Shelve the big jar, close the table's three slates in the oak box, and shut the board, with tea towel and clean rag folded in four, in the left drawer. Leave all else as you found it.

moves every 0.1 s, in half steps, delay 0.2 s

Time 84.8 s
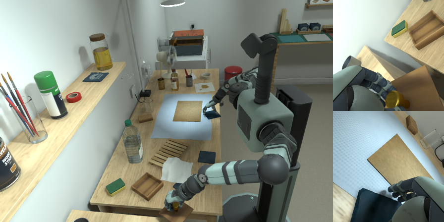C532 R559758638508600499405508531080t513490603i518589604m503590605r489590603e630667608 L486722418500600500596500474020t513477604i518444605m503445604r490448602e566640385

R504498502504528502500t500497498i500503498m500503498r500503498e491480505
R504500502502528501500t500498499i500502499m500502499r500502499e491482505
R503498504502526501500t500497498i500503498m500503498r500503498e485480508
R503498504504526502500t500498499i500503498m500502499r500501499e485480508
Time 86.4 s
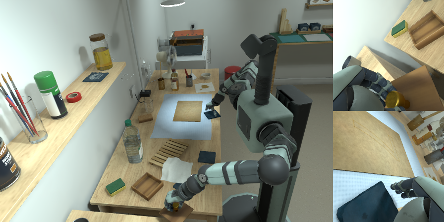C532 R560757640505600501459501591080t513480598i517597600m503599600r489599597e619660614 L486721418500600500596500473020t513477604i518444605m503445604r490448602e566640385

R504500502502520501500t499496497i501508494m500504497r500504498
R504498502502512501500t501496497i501506494m500504497r500504497
R502498501t499496497
R501498498500502500500t501498499i500502497m500502499
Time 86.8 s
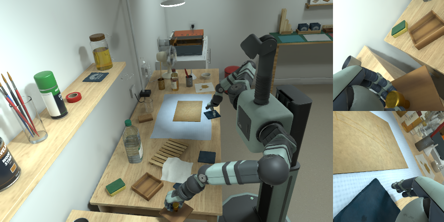C532 R560757641505600502473499596080t512477596i518602598m503602597r489603595e616662616 L486721418500600500596500473020t513477604i518444605m503445604r490448602e566640385

hold
Rt501500500
R502502501t500501500r500498501
R501506503i500499501m500499501r500499501
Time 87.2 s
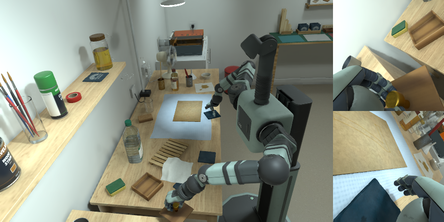C532 R560757641505600502474499597080t513475595i518604595m503604596r489605593e615662617 L486721418500600500596500473020t513477604i518444605m503445604r490448602e566640385

R501508503t500503501i500497502m500497502r500498502
R498508504500502500500t500504502m500498501r500498502
R498510504t500499500r500499500
R499510502500502500500t500502501i500498501m500498501r500498502
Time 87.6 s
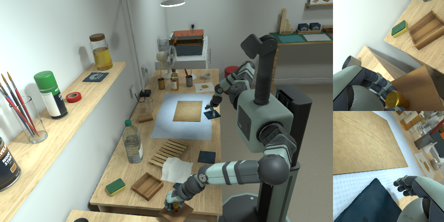C532 R559759641505600502475499597080t513477596i518602597m503602598r489603594e614663617 L486721418500600500596500473020t513477604i518444605m503445604r490448602e566640385

R501508503t500504502i500495502m500497501
Rt500499499i500499500m500500501r501500500
Rt500500501i500501500r500499500
Rt500506503i500498501m500498501
